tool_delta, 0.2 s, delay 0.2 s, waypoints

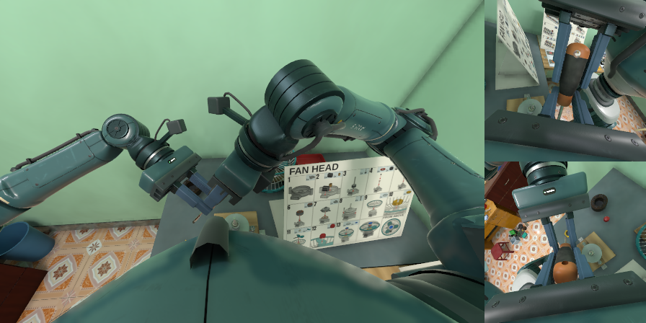R -46 262 159, -52 86 0, 38 23 90, 33. L -64 295 158, 76 48 -45, -38 -24 -89, 26. Base. Head -8 48. Camera 1371, 0 74 67, 100 0 0

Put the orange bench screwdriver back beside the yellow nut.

R500500500501500501513 L500500499500500500474 B500501500
